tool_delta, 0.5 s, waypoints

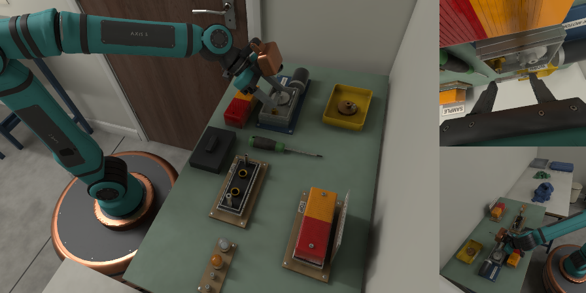R 76 606 649, 69 66 -29, 39 1 92, 62. Camera 693, -11 78 62, 99 14 0

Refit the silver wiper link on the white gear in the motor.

R510501509498499499490
